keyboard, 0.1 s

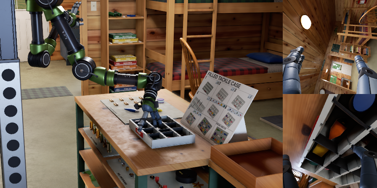R 55 685 1890, 10 96 -26, 52 17 84, 126, tips 0 -104 126, 12 48 147, -12 80 144. L -407 240 2920, 35 -29 89, 10 96 27, 126, tips 0 75 145, 12 -74 147, -12 -74 147. Base. Camera 718, 0 26 97, 100 -1 0

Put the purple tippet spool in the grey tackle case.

R> d1 r5
